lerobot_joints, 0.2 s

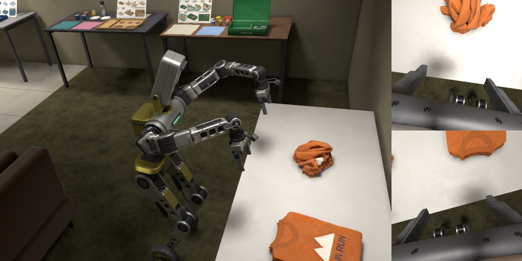R joints 126 34 -112 79 109 -84 40, 544 -201 1114, 25 0 -97, 0 -100 0, 110. L joints 122 44 -107 78 103 -89 32, 544 280 1113, 25 0 -97, 0 -100 0, 110. Torso joints 382. Base. Camera 856 -1370 2133, -35 75 -57, 93 36 -9
{"right_j1.pos": 126.0, "right_j2.pos": 33.7, "right_j3.pos": -112.5, "right_j4.pos": 78.6, "right_j5.pos": 109.5, "right_j6.pos": -84.1, "right_j7.pos": 40.2, "right_grip.pos": 100, "left_j1.pos": 122.5, "left_j2.pos": 43.9, "left_j3.pos": -107.0, "left_j4.pos": 77.8, "left_j5.pos": 103.4, "left_j6.pos": -88.8, "left_j7.pos": 31.9, "left_grip.pos": 100, "t1.pos": 382.3, "forward.pos": 0.0, "left.pos": 0.0, "turn_left.pos": 0.0}

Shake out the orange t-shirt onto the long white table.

{"right_j1.pos": 125.9, "right_j2.pos": 33.6, "right_j3.pos": -112.5, "right_j4.pos": 78.5, "right_j5.pos": 109.5, "right_j6.pos": -84.1, "right_j7.pos": 40.1, "right_grip.pos": 100, "left_j1.pos": 122.3, "left_j2.pos": 43.8, "left_j3.pos": -106.9, "left_j4.pos": 77.6, "left_j5.pos": 103.3, "left_j6.pos": -88.7, "left_j7.pos": 31.8, "left_grip.pos": 100, "t1.pos": 382.3, "forward.pos": 1.0, "left.pos": 0.0, "turn_left.pos": 0.0}
